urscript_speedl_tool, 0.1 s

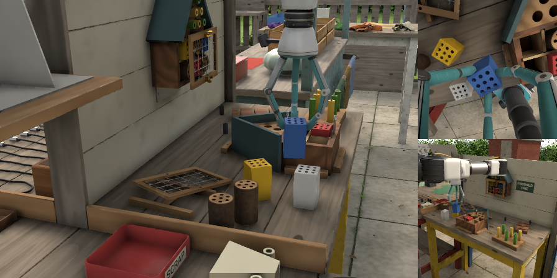R 178 314 977, 0 100 0, 92 0 39, 41, tips 0 -29 198, 18 11 198, -27 17 199. Base. Camera 1310, -1 34 94, 100 2 0

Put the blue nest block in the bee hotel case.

speedl(in_tool([0.194, 0.150, -0.102, -0.07, 0.00, 0.25]), a=5)
rq_move(216)
set_thumb([0.000, 0.000, 0.000])
set_index([0.000, 0.000, 0.000])
set_middle([0.000, 0.000, 0.000])
set_base([0.000, 0.000, 0.00])
